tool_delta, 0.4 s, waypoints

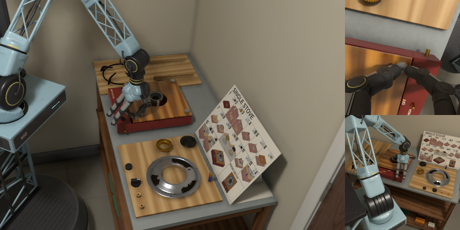R -73 1140 1312, 0 100 0, -91 1 -42, 5, tips 0 -15 173, 30 113 166, 0 13 176, -30 114 166. Base. Camera 1247, 5 65 75, 100 -8 0

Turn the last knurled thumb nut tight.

R481496477500500444526t500486503i500511491m500512502r500511491 B500500500
